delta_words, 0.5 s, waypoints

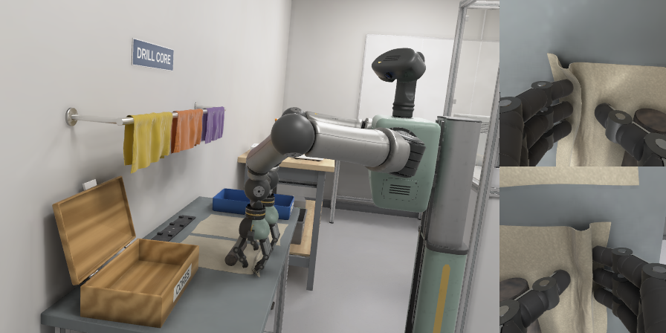R 80 516 1407, 1 100 0, 98 -1 -20, 21, tips 0 -21 144, 23 17 146, 0 17 146, -23 17 146. L 45 516 1253, 1 100 0, -98 1 21, 20, tips 0 21 144, 23 -18 146, 0 -17 146, -23 -17 146. Base. Camera 534, 1 17 98, 100 -7 0

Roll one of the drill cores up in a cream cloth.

R left 7 down 3 away 2 tipaway 0 close 14t500506500i500493500m500492500r500493500 L left 6 down 3 away 1 tipaway 0 close 13t500494500i500508500m500507500r500508500 B500500500
